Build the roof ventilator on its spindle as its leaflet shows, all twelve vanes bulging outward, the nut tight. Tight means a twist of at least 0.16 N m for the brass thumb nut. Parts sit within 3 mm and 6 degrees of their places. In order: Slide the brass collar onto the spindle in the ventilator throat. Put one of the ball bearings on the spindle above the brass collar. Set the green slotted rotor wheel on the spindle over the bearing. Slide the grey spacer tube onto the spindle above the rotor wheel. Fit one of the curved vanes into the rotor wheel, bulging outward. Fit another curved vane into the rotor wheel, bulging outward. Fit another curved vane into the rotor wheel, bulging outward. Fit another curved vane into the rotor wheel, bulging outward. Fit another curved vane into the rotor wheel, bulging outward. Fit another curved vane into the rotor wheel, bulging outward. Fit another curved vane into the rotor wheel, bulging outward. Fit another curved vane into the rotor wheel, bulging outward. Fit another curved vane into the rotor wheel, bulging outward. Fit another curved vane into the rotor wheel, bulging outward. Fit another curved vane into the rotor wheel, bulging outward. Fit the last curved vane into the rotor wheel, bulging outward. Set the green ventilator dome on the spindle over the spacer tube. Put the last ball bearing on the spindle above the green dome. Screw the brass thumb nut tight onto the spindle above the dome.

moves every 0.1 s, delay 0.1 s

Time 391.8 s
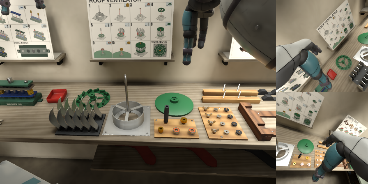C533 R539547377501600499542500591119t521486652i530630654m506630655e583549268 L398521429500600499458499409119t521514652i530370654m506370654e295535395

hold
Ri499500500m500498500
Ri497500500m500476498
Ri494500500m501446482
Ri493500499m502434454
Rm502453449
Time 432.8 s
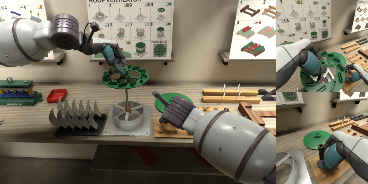C533 R529634402465585540575500567022t522528653i523588655m509554593e592584265 L484580414552585488475501403009t523462653i523422655m508444578e335558386

L500504500t502477493
L500502500
hold
hold
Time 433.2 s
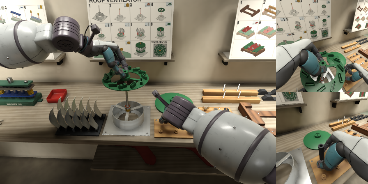C533 R529634402465585540575500567022t522528653i523588655m509554593e592584265 L484581414552585487475501403009t523462653i523422655m508444578e335559386

L499519500e495507499
L499539500e494515499
L500554501e495524500
L500556501e497526500
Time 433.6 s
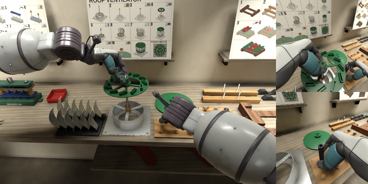C533 R529634401465585540575500567022t522528653i523588655m509554593e592584265 L484591413552585488475501403009t523462653i523422655m508444578e334562386

L500557501e495525499
L500552501e496523499
L499540501e497518499
L499528501e498514499
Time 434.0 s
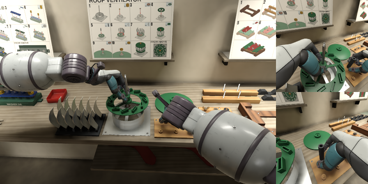C533 R529634401465585540575500567022t522528653i523588655m509554593e592584265 L484613414552585487474501403009t523463653i523423655m508444578e333572386

L500513501e500506500
hold
hold
hold
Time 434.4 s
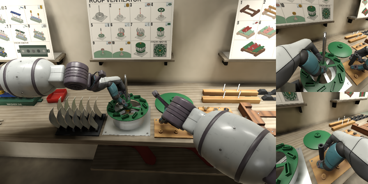C533 R529634401465585540575500567022t522528653i523588655m509554593e592585265 L484618414552585487475501403009t523463653i523423655m508444578e333575386

R500500500500501500500
R501499500
Lt501476492
hold
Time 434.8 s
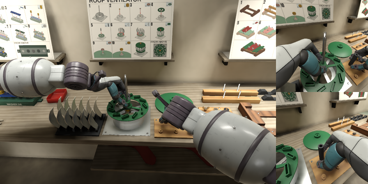C533 R529634401465585540575500566022t522528653i523588655m509554593e592585265 L484618414552585487475501403009t523463653i523423655m508444578e333575386

hold
Rt500503500i500498500 Lt501488497i502512497
Rt500505500i500496500 Lt501500500i500501500
Lt500501500i500499500
Rt500504500i500496500
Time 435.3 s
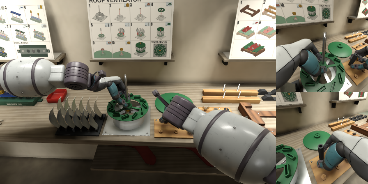C533 R529634401465585540575500566019t522531653i523586655m509554593e592585265 L484618414552585488475501403010t523464654i524422655m508444578e333575386

Rt499503500i500496500 L500501500t500500499i500499500
Rt500503500i501496500
Rt500503500i501496500 Lt500504500i499495500m500500501
Rt500504500i500496500 Lt499508500i499491499m500500502
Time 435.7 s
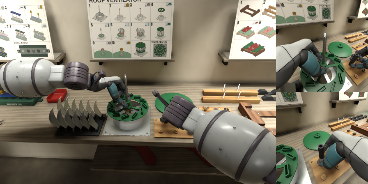C533 R529634402465585540575500566012t521535653i523581655m509554593e592585265 L484619414552585488475501403013t523466653i523421655m508444578e333575386

Rt500504500i500496500 Lt499509500i499491499m500502509
Rt500504500i500496500 Lt499505500i499494500m500500507
Rt500504500i501496500 Lt500501500m500500507
Rt500501500i500499500 Lt500499500m500500506
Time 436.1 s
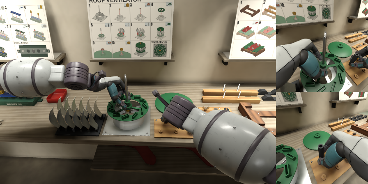C533 R529634402465585540575500566006t522539653i524577655m509554593e592585265 L484619414552585488475501403025t522474653i522411654m508445585e333575386

Rt500506498i501494498m500500498 Lm500502505
Rt501511496i502489496m500499496 Lm500501504
R499494500t501513496i502487496 L494497502m500500502
R499482500t501513496m500500496 L484491504
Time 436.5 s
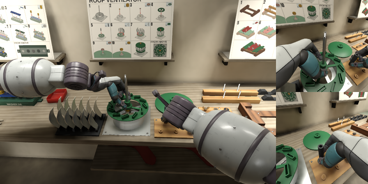C533 R529634402465585540575500566004t522540653i524575654m509554591e592585265 L484619414552585488475501403025t522473653i522410655m509446591e333575386

R498467500m500500496 L472485504500502501500
R496455500m500500496e500478504 L464481500501505503500e469486484
R494447501m500500496e500474506 L464480495501509506500e470482483
R493446501e499474507 L469482488502513509500
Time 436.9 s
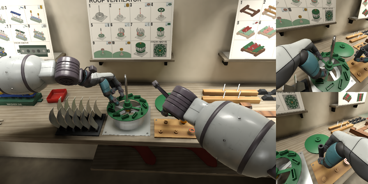C533 R528622402465585540575500566003t522541653i524575654m509554586e592580266 L474613415550586487472502404025t522473653i522410655m509446592e324572382

R493447501m500500496e498475508 L474485483502515511500
R493446501 L476485482502515511500
R490447502m500501497 L476485483502515511500
R484448503 L476486484502515512500
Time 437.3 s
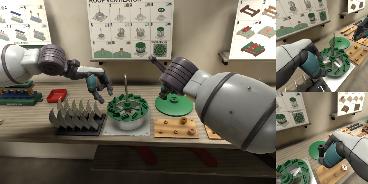C533 R526600402465585540575500566003t522541653i524575654m509554581e592569269 L462607409535592482454500411025t522473653i522410655m509446592e315566377

R476453506 L478487486501516512500
R467460509m500501498e487477529 L481489491501516511500
R459471511 L484491497502515511500
R452481512 L486493502502515511500
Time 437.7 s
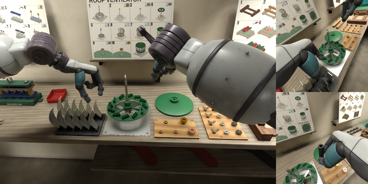C533 R516580404465585540575500566004t522541653i524575654m509555580e588560278 L452601403516596479436494423025t522473653i522410655m509446592e312562374

R449491512e478486540 L488494504502515512500e505496504
R449499513e476489539 L489496504502515512500e510490505
R455502511 L489495504502515512500
R465503508 L489494505502515511500
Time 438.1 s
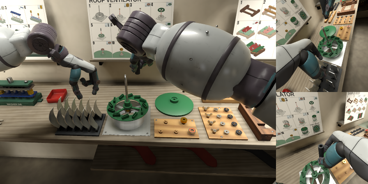C533 R496575409465585540575500566004t522541653i524575654m509556578e579554294 L445599404497598481423485438025t522473653i522410655m509446592e315559376

R479503505 L489495504502515511500
R491502502 L490495504503515511500
L490495504503515511500
L489495504502515511500
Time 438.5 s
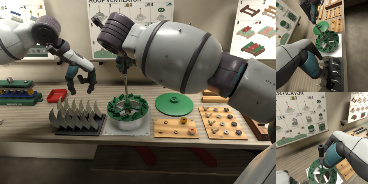C533 R486576412466585540575499566004t522541653i524575654m509556578e574553302 L440597406478597488414475455025t522473653i522410655m509446592e319556378

R500499500 L489495504502515511500
L488496504502514511500e510490504
L489496504502512510500
L492497502502510508500
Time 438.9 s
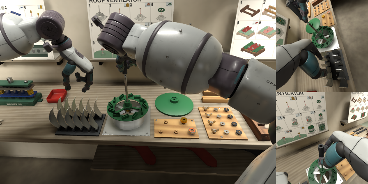C533 R486576412465585540575500566004t522541653i524575654m509556578e574553302 L434595408462592497411463473025t522473653i522410655m509446592e323553380

L496498501501507505500
hold
hold
hold
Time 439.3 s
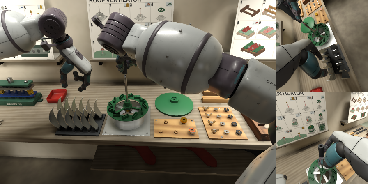C533 R486576412465585540575500566004t522541653i524575654m509556578e574553302 L432594409455589503412456482025t522473653i522410655m509446592e324552380

R500501500
R500502500501500499500
R500504501
R500505500
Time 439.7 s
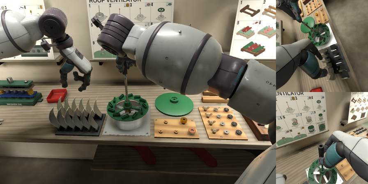C533 R486577412466585541575498566004t522541653i524575654m509556578e574554302 L432594409455589503412456481025t522473653i522410655m509446592e324552380

R500506500
R500505500
R500505500
R500506500
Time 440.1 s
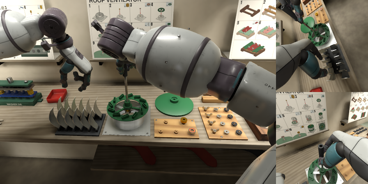C533 R486579412466585541575498566004t522541653i524575654m509556578e574555302 L432594409455589503412456481025t522473653i522410655m509446592e324552380

R501506500
R501506500
R500504500
hold
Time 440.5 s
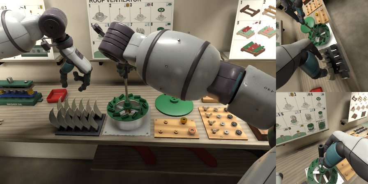C533 R486581412466585541575498566004t522541653i524575654m509556578e574556302 L432594409455589503412456481025t522473653i522410655m509446592e324552380

hold
hold
R500516500
R501532500
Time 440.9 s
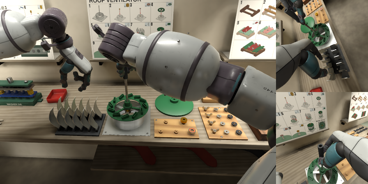C533 R486582412466585541575498566004t522541653i524575654m509556578e574556302 L432594409455589503412456481025t522473653i522410655m509446592e324552380

R501545501e503521499
R501547501e503520498
R501546500e503522498
R501541501
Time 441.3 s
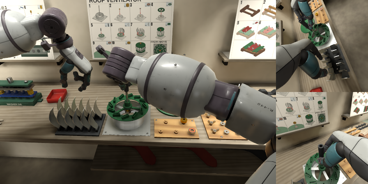C533 R486600412466585541575498566004t522541653i524574654m509556578e575564301 L432594409455589503412456481025t522473653i522410655m509446592e324552380

R500531501
R500520501
R501510500
Rt503513496
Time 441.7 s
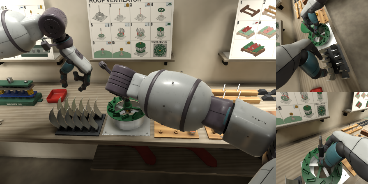C533 R486611412466585541575498566004t522540653i524574654m509556578e576571301 L432594409455589503412456481025t522473653i522410655m509446592e324552380

hold
hold
R501500501500497500500t501507498i501494498 L510505502t500497500i501504500
R501500502500494500500t499500500i500501500 L520510505t500493500i501508500
